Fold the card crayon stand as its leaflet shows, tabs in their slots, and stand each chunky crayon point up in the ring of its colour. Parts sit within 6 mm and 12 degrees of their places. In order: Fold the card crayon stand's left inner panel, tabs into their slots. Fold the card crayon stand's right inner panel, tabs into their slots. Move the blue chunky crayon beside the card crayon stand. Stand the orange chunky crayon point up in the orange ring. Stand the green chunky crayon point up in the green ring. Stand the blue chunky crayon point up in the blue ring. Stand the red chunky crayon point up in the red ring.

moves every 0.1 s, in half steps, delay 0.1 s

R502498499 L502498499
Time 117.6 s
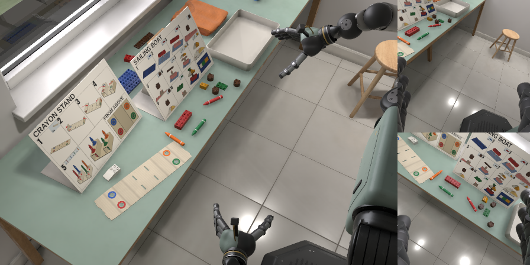C552 R573725505427565520497467594126t500425645i523574647m500574647r477574647e693699509 L534760373523538589597485481126t500576645i523426647m500426647r477426647e568754258

R506508499491508499500t500503500i500496500m500496500r500496500 L502500499504502505500t500496500i500504500m500504500r500504500
R512522503478518499500t500507500i500493500m500493500r500493500 L498500501513504510500t500492500i500508500m500508500r500508500
R518534505467528499500t500510500i500490500m500490500r500490500 L493502503519508514500t500490500i500510500m500510500r500510500
R521540504458536499500t500510500i500490500m500490500r500490500 L486502508523510518500t500490500i500510500m500510500r500510500
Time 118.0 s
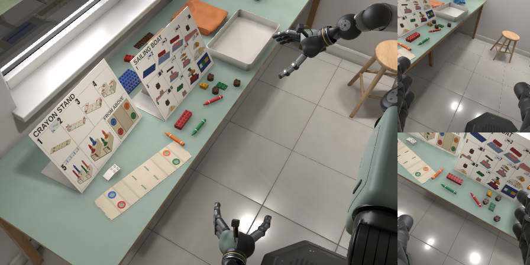C552 R574728506429568520506478597121t500430646i523568647m500568647r477568647e694699509 L533760374524534591597491478120t500570645i523432647m500432647r477432647e569755258

R521544504454540498500t500509499i500490499m500490499r500490499 L476504515523512523500t500491500i500510500m500510500r500510500
R520544507454544500500t500507499i500490499m500490499r500490499 L466508521524512525500t500492500i500510500m500510500r500510500
R517542510452546501500t500506500i500489500m500489500r500489500 L457512527523514527500t500494500i500511500m500511500r500511500
R514536512452544501500t500506500i500489500m500489500r500489500 L453516531521514528500t500494500i500511500m500511500r500511500
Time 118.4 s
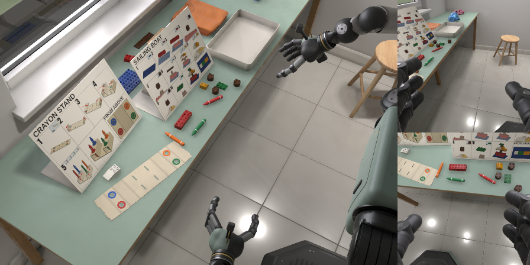C552 R578738507435574516536511592097t500440645i523555646m500555646r477555646e697697506 L527762378528522594594512469098t500560646i523445647m500445647r477445647e566757260

R513534514453546503500t500508500i500489500m500489500r500489500 L446518536519514529500t500493500i500511500m500511500r500511500
R512534512455546502500t500509500i500489500m500489500r500489500 L444522537515516530500t500492499i500511500m500511500r500511500
R509532511455546502500t500509500i500489500m500489500r500489500 L442526538514516533500t500491499i500512500m500512500r500512500
R507532510453548503500t500510500i500488500m500488500r500488500 L442530538512514532500t500491500i500512500m500512500r500512500
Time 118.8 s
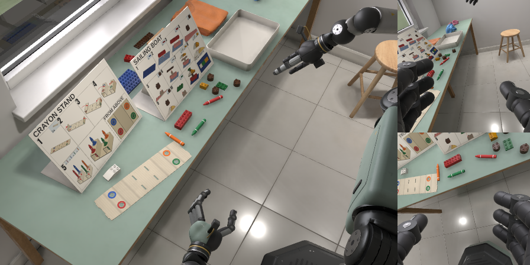C552 R581746510438578511564541565077t500447645i523542646m500542646r477542646e699696504 L515766386535516592585537461077t500553645i523458647m500458647r477458647e552756269

R505532511453548503500t500510500i500488500m500488500r500488500 L445532539511514530500t500490500i500512500m500512500r500512500
R503532507455546502500t500510500i500488500m500488500r500488500 L447532538509514531500t500490500i500512500m500512500r500512500
R501532506455546502500t500510500i500488500m500488500r500488500 L448534536506514534500t500490500i500512500m500512500r500512500
R495532504453546503500t500510500i500488500m500488500r500488500 L449536533504514535500t500490500i500506500m500506500r500506500
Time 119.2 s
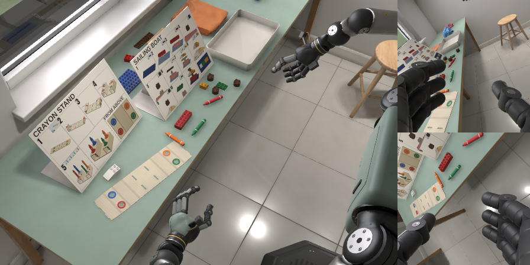C552 R581754512440580505578558522052t500458645i523528647m500528647r477528647e699696504 L503774394542517589569558457053t500542645i523472647m500472647r477472647e537755283

R493532503453548503500t500511500i500488500m500488500r500488500 L450538535504514535500t500489500i500506500m500506500r500506500
R490532502454548500500t500512500i500488500m500488500r500488500 L451540534504514535500t500488500e443454575
R486532502454546500500t500512500i500495500m500495500r500495500 L456538530502514536500t500488500e449448570
R482532499454546500500t500513500i500495500m500495500r500495500 L459538526501514539500t500497499i500503499m500503499r500503499e458452570
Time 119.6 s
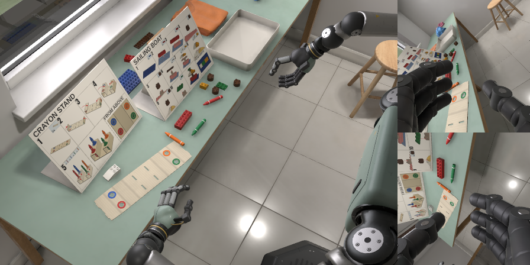C552 R579761513439579499577558472027t500470646i523514647m500514647r477514647e698698506 L492783402546525585546575453034t500530645i523479647m500479647r477479647e524748299

R481532497454546498500t500513500 L465536524501512537500t500490497i500506498m500506498r500506498
R477532497454544498500t500512500 L468534522499512538500t500497500i500501500m500501500r500501500
R472532495453544496500t500507497i500496498m500496498r500496498 L471532519499512538500t500498500
R468534492452546495500t500502499i500499500m500499500r500499500 L476528515499512538500t500493498i500502499m500502499r500502499
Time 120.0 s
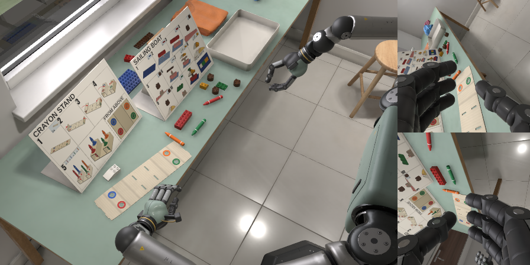C552 R573769513438578491560540430010t500483646i523511647m500511647r477511647e693702510 L484791407546537581519585450023t500523644i523482646m500482646r477482646e516739313

R464534487454546494500t500503500 L483526512498512536500t500500501i500498500m500498500r500498500
R459534485454544494500t500506499i500498500m500498500r500498500 L487522510497510534500t500499500
R453534483454544494500t500500501i500501500m500501500r500501500 L492516506496508532500t500501501
R449534478453544492500t500501500i500501500m500501500r500501500 L496512502497508528500
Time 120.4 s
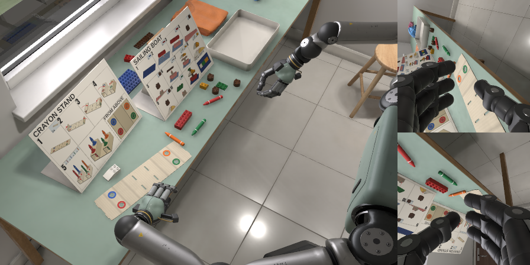C552 R565777511438576484533507406004t500488644i523509646m500509646r477509646e685710514 L480797410541549576492586449023t500522644i523481646m500481646r477481646e514735319

R445534474452544490500 L498506501497506523500
R439534470453544487500 L500504500499504518500
R432534464452544486500 L502500499499504513500
R428534459452544486500
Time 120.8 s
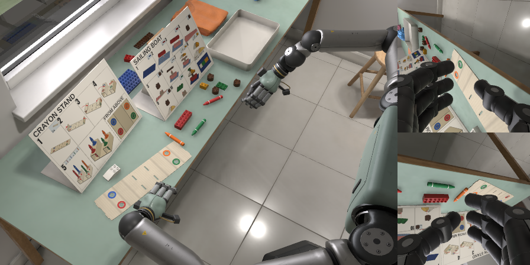C552 R552785505437575477499471404006t500487645i523511647m500511647r477511647e674722518 L479799411536557574476582448024t500522645i523480646m500480646r477480646e514734317

R420534452454544485500e410560504 L501498497
R414532441453542483500
R408526433455542482500
R407526427458540483500
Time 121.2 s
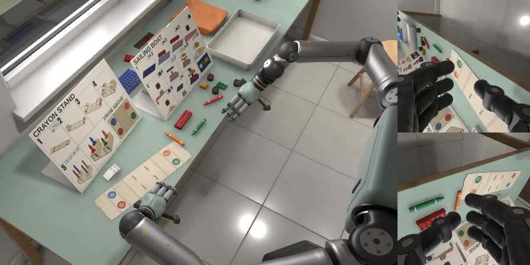C552 R533792494438573471466441426006t500487645i523511647m500511647r477511647e655735519 L479799411536558573475582448024t500522645i523480646m500480646r477480646e514734316

R412520422462536484500
R419516424468532486500
R435510434474526490500
R450506445479518492500
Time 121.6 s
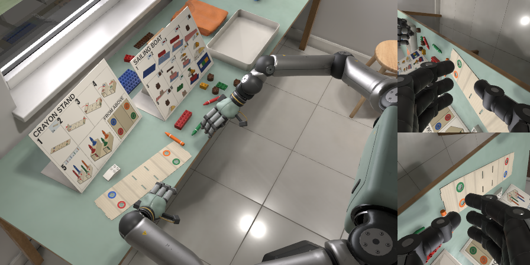C552 R514797478438571467443430456006t500487645i523511647m500511647r477511647e634747514 L479799410536558573475582448024t500522645i523480646m500480646r477480646e514734316

R471500463487512495500
R489498485
R501498497
hold
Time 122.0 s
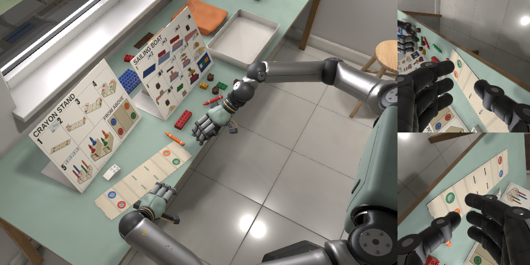C552 R508798472438571466438429466006t500487645i523511647m500511647r477511647e626750510 L479799410536558573475582448024t500522645i523480646m500480646r477480646e514734316

hold
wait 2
R504498498 L506498498
hold
hold
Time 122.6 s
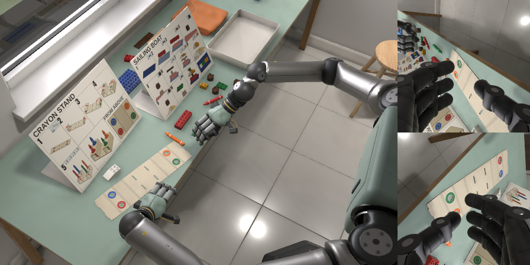C552 R508798472438571466438429466006t500487645i523511647m500511647r477511647e626751510 L479799410536558573475582448024t500522645i523480646m500480646r477480646e515734316

hold
hold
B501502499
B504509495
R502498499 B508518490
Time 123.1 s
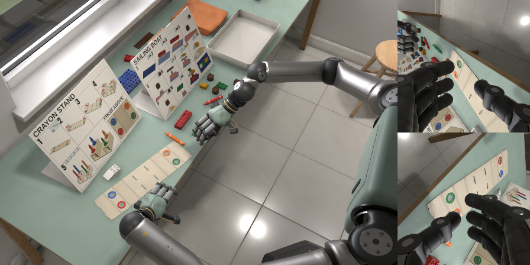C552 R508798472438571466438429466006t500487645i523511647m500511647r477511647e626751510 L479799410536558573475582448024t500522645i523480646m500480646r477480646e514734315

R498498496 L498500496 B511528485
L498500494 B515536481
B519543477
B522549474
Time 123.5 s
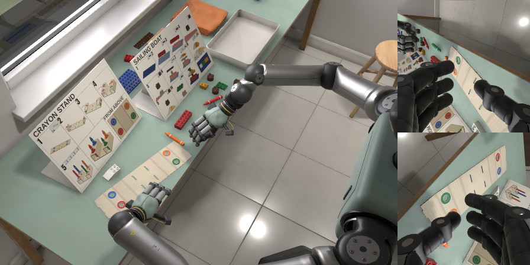C552 R504798470437571468437429469006t500487645i523511647m500511647r477511647e623751503 L472799410539558572472582449024t500522645i523480646m500480646r477480646e503734313

B524554471
B526559469
B527561467
B527562466
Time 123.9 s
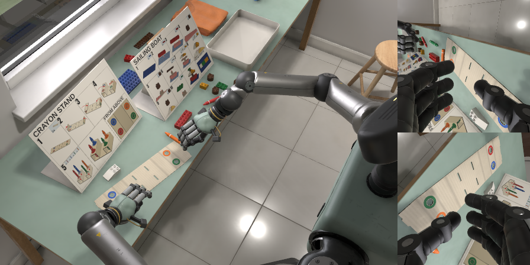C552 R493798465434571474434429474006t500487645i523511647m500511647r477511647e614750488 L456799408545558568468582452024t500522645i523480646m500480646r477480646e478734309

B527562466
B527560467
B527559468
B524554471
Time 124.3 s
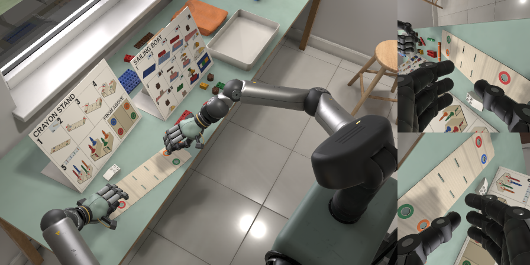C552 R480797461432571481432429481006t500487645i523511647m500511647r477511647e603750471 L437799408552558563463582456024t500522645i523480646m500480646r477480646e450734307

B521550474
B519543477
B516536480
B512528485
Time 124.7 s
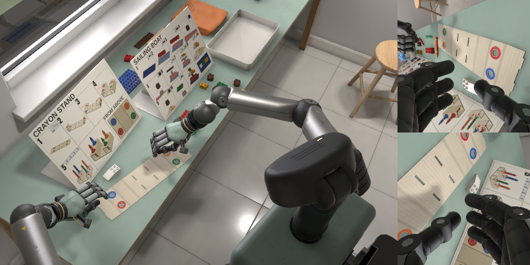C552 R468798458431571487430429487006t500487645i523511647m500511647r477511647e593750459 L421799409557557559460582459024t500522645i523480646m500480646r477480646e426734308

B508519490
B504510494
hold
hold
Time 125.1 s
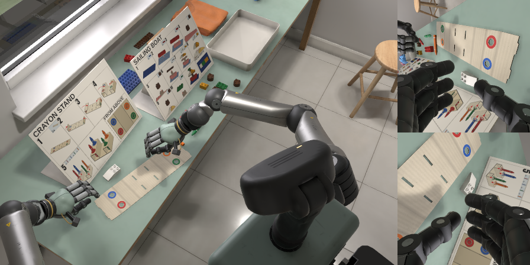C552 R464798458430571489430429489006t500487645i523511647m500511647r477511647e589750454 L415799410559557557459582460024t500522645i523480646m500480646r477480646e417734309

hold
hold
hold
hold
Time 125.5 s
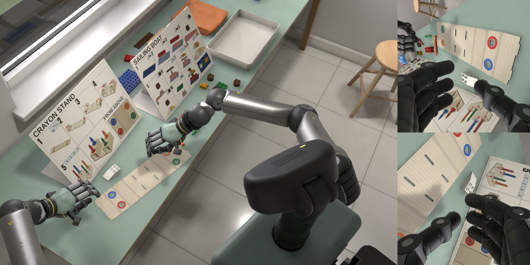C552 R465798458430571489430429489006t500487645i523511647m500511647r477511647e589750454 L416799410559558557458582460024t500522645i523480646m500480646r477480646e417734309

hold
hold
hold
hold
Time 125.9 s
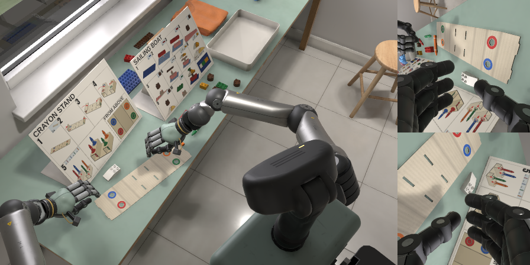C552 R465797458430571489430429489006t500487645i523511647m500511647r477511647e589750454 L416799410559558557458582460024t500522645i523480646m500480646r477480646e417734309

R504524500 L500520489
R507552501500502500500 L500544480
R510574502 L499562472
R510582502 L496568471500502500500
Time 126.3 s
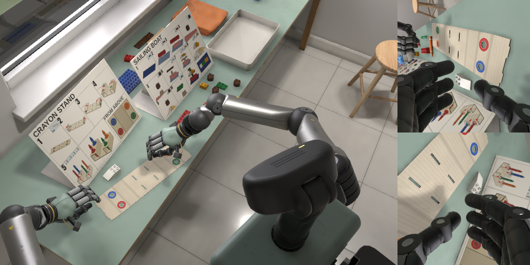C552 R465805458430571489430429490006t500487645i523511647m500511647r477511647e589753453 L416805408559558557459582460024t500522645i523480646m500480646r477480646e417736308

R509580501 L496568471
R504570500501502502500 L499558477
R504556498 L500546480
R504540498 L500532485
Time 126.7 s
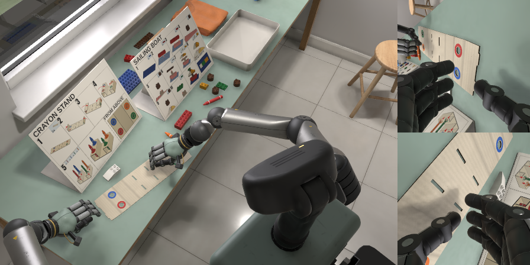C552 R467822459430571490430429490006t500487645i523511647m500511647r477511647e590759449 L415820402560557556458582460024t500522645i523480646m500480646r477480646e419741310

R502520499 L500518489
hold
hold
R502498499
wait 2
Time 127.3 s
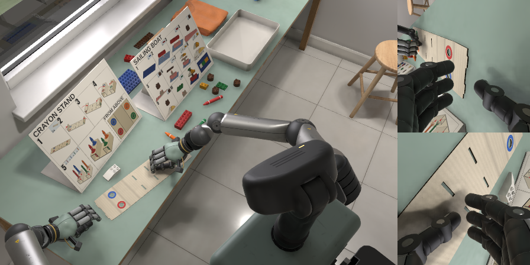C552 R467826459430570490430429490006t500487645i523511647m500511647r477511647e589761448 L414823401560558556458582460024t500522645i523480646m500480646r477480646e420743311

hold
L504496498
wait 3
R502502499
R502508499
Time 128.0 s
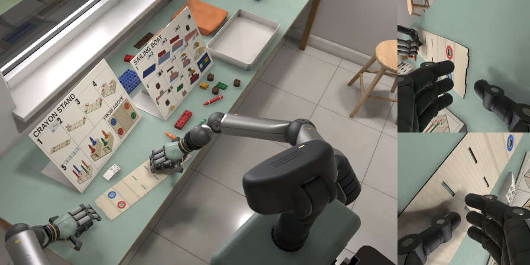C552 R467826459430571490430429490006t500487645i523511647m500511647r477511647e589761448 L414823401560558556458582460024t500522645i523480646m500480646r477480646e420743310

R501512497
R501512497
R502512499
R502514499t500498501
